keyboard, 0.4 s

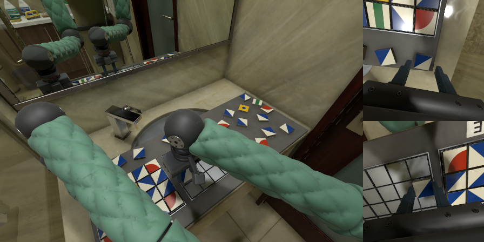R -2 474 246, 0 100 0, -83 0 -55, 39. L -308 453 253, 0 100 0, -89 0 -46, 54. Camera 510, -2 70 71, 100 3 0

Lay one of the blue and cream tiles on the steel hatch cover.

R> f1 z19
